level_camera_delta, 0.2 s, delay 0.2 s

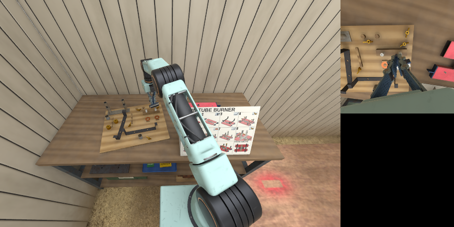R -126 615 656, 0 100 0, 88 0 47, 5. Base. Head -2 48. Camera 728, 0 75 66, 100 0 0

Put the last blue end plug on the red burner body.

R584513544500432500495 B500500500
